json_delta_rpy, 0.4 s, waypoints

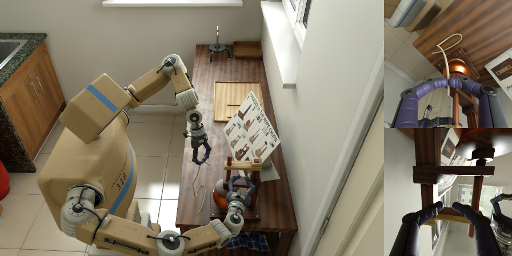R 566 51 241, 21 97 -9, -98 21 0, 16, tips 0 -17 146, 0 16 147. L 401 147 228, 15 -24 -96, 58 81 -11, 0, tips 0 8 130, 0 -8 131. Base. Camera 435 -825 1273, -6 75 -65, 100 6 -3

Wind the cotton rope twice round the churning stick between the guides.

{"right": {"position": {"x": 0.5, "y": -0.6, "z": -0.2}, "rotation": {"roll": -0.1, "pitch": 0.0, "yaw": -0.2}, "thumb": {"thumb_x": 0.0, "thumb_y": 0.5, "thumb_z": 0.4}, "index": {"index_x": 0.0, "index_y": 0.7, "index_z": 0.4}}, "left": {"position": {"x": 65.6, "y": 2.5, "z": 5.3}, "rotation": {"roll": 0.6, "pitch": -4.9, "yaw": -25.8}, "thumb": {"thumb_x": 0.0, "thumb_y": -5.9, "thumb_z": -3.9}, "index": {"index_x": 0.0, "index_y": 8.8, "index_z": -5.0}}, "base": {"forward": 0.1, "left": 0.1, "turn_left": 0.0}}
